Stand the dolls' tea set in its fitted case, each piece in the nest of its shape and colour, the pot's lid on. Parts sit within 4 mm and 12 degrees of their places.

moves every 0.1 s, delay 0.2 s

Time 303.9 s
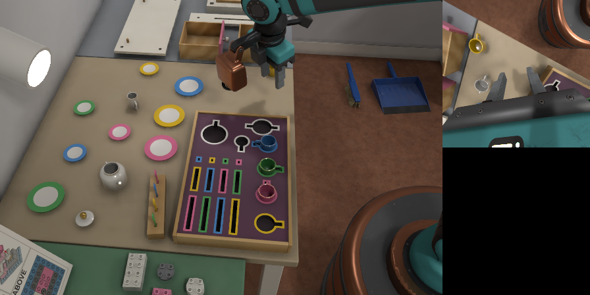C550 R531666442514598510560500420044

R508517557505481496500
R507516543504487497500
R504511526503492499500
R502506513
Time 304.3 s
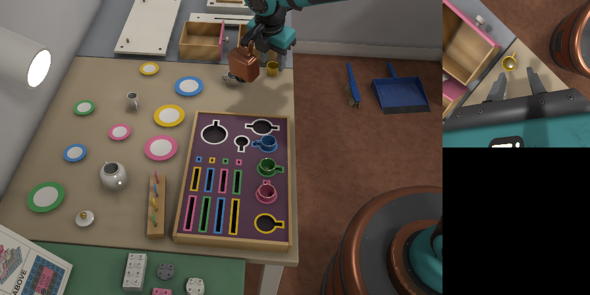C550 R534672465516597519578499438044

R501502504
hold
hold
hold
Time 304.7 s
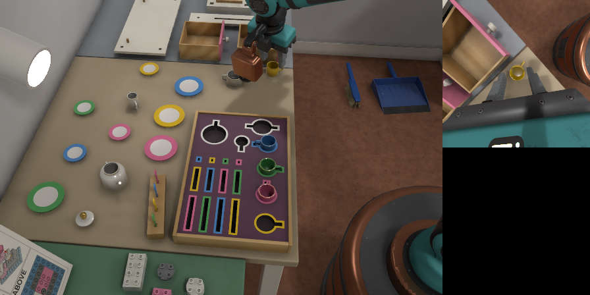C550 R534674468515597521581500441044

R501504499
R501509498
R501512498
R501511498
R500507499
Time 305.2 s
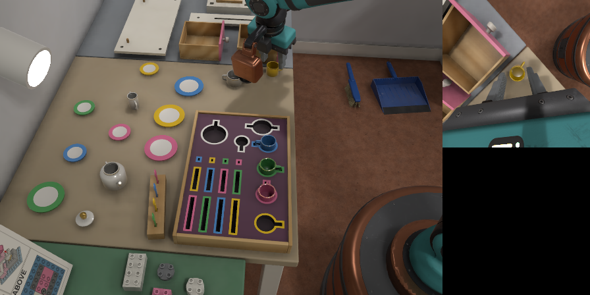C550 R534676468515597521581500441044

hold
hold
R501500499
R501499499500500500483
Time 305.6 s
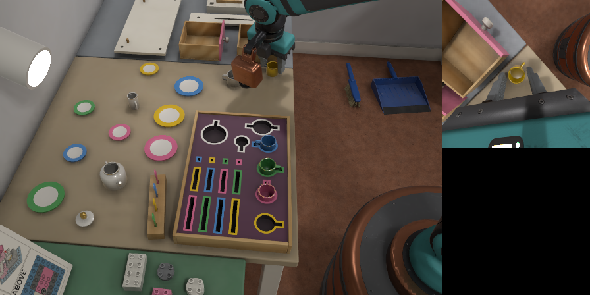C550 R534679468515597521581500441044

hold
hold
hold
R500493496
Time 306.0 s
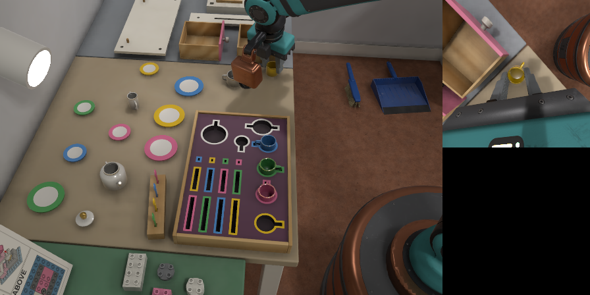C550 R534679468515597521581500441033

R500484491500500500492
R498476478500501500500
R496474460500502500500
R494476445500503500500
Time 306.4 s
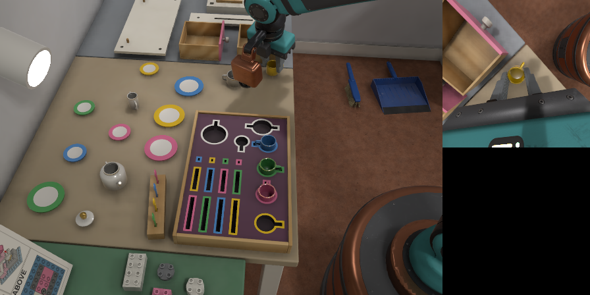C550 R534676466515597521581500441032

R494480435500504500500
R494484431500504500500
R494486429499504500500
R493488428499504500500
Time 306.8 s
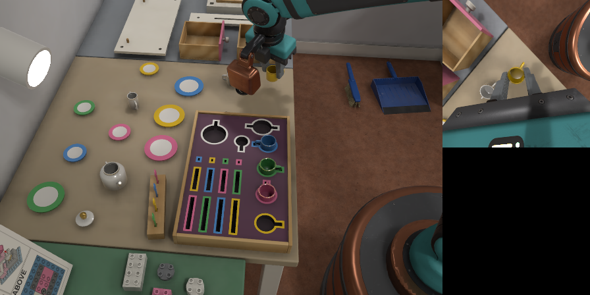C550 R532669449516596521579500438032

R493489427499505500500
R492491427499505500500
R493492427499505500500
R493493427499504500500
